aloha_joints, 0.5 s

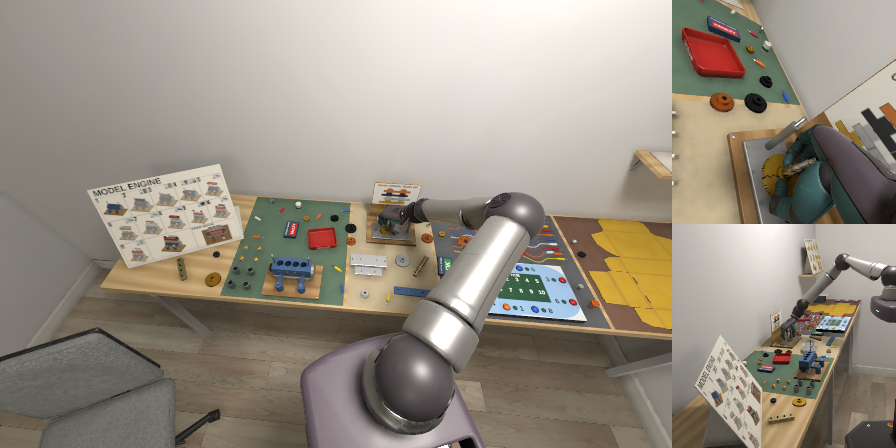R joints 56 79 36 74 5 20 -82, 602 -230 29, 2 1 -100, 90 43 3, 8, tips 17 29 106, 18 60 108, 6 44 74, -10 40 65, -21 40 59. Torso joints 859. Base. Camera 16 132 879, 61 -16 -78, -25 -97 0
[0.976, 1.376, 0.634, 1.292, 0.095, 0.341, -1.427, 0.08, 0.017, 0.029, 0.106, 0.018, 0.060, 0.108, 0.006, 0.044, 0.074, -0.010, 0.040, 0.065, -0.021, 0.040, 0.059, 0.859, 0.000, 0.000, 0.000]

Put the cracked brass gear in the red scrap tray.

[0.975, 1.372, 0.633, 1.294, 0.095, 0.345, -1.425, 0.00, 0.018, 0.040, 0.102, 0.021, 0.048, 0.102, 0.006, 0.044, 0.068, -0.010, 0.040, 0.060, -0.020, 0.040, 0.055, 0.859, 0.000, 0.000, 0.000]
